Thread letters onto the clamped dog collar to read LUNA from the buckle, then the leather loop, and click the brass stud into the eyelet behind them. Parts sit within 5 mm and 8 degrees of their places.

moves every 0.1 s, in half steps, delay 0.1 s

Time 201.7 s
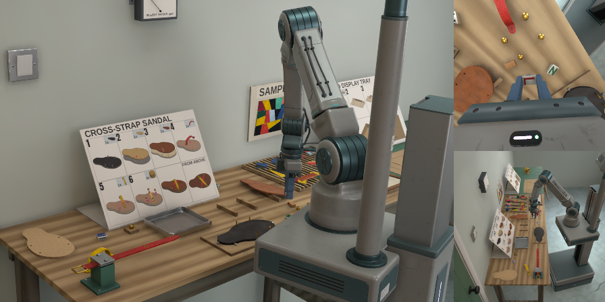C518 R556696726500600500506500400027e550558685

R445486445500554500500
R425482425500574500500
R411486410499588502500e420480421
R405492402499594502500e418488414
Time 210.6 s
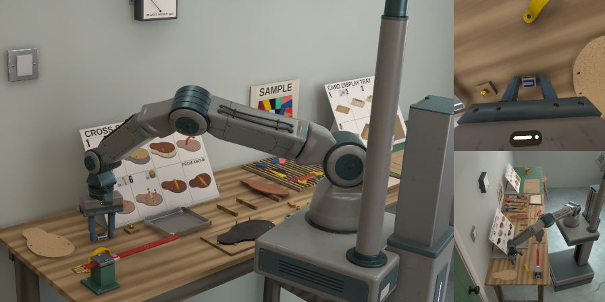C518 R422709668500600500411500454041e484602627

hold
R500502500
R500496500
hold
R500496500499500502500
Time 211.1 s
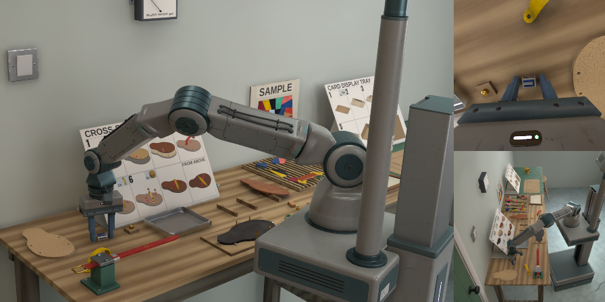C518 R422709668500600500411500454041e484601627

hold
hold
hold
R502500501500500500460
hold
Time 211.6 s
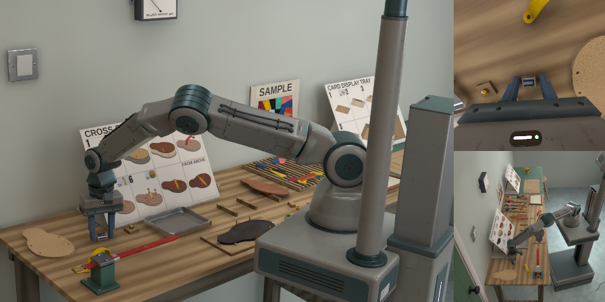C518 R422709668500600500411500454041e484601627

hold
hold
R500494500
R500482500
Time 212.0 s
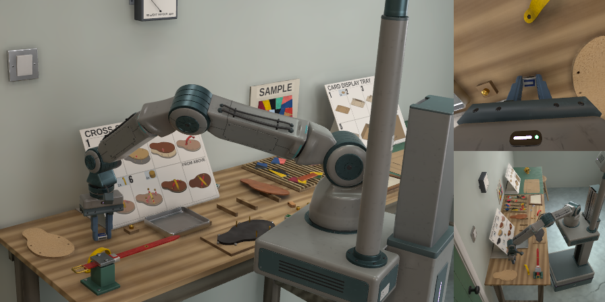C518 R422709668500600500411500454027e484601627

R500466500
R500448500
R500444500
R501454498
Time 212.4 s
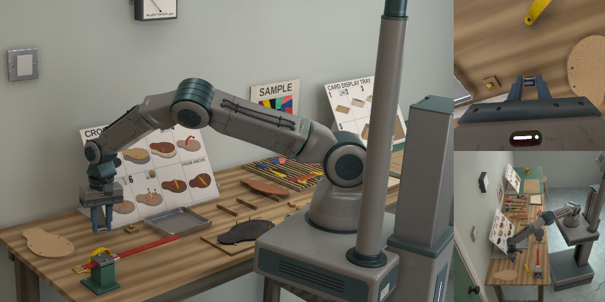C518 R422700668500600500411500454027e486595627

R501474498
R500488500
hold
hold
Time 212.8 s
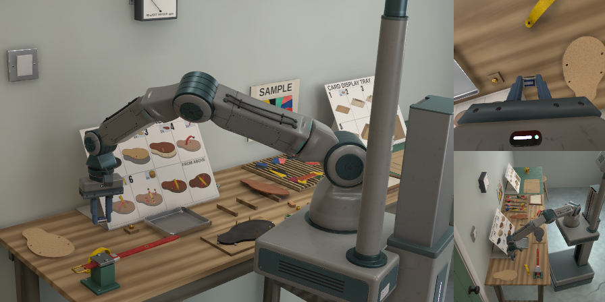C518 R422696668500600500411500454027e487593626

hold
R520496496500486500500
R542490491500468500500e517460486
R578480483500442500500
R608474479501422498500
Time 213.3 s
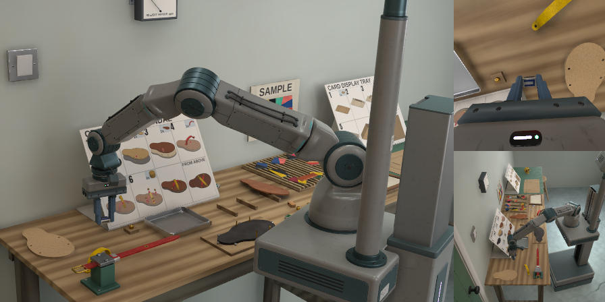C518 R428695667500600500419499442027e490585624

R627470475501406498500
R635470471501400498500
R638472471501398498500
R638476471501398498500
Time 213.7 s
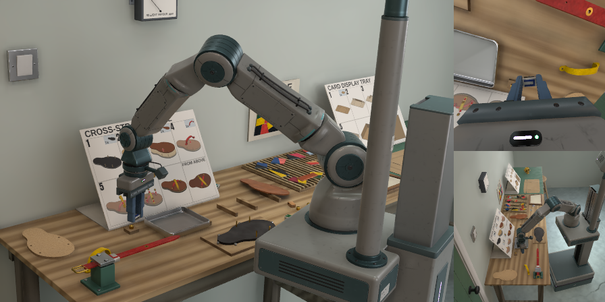C518 R449690662500600500462500407027e501568626

R637484473501396498500
R628496473501398498500
R599518474500408497500
R562538474500424497500
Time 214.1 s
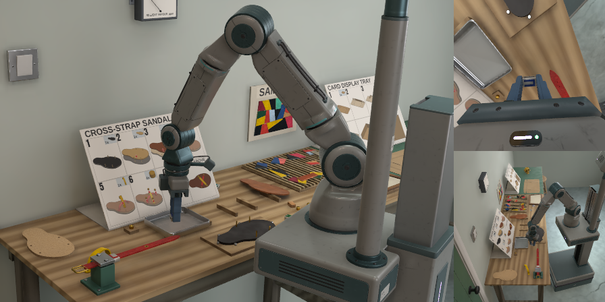C518 R479687656499600500540500408027e519551635

R518540473500450497500
R491528474500474500500
R481512479
R488506487
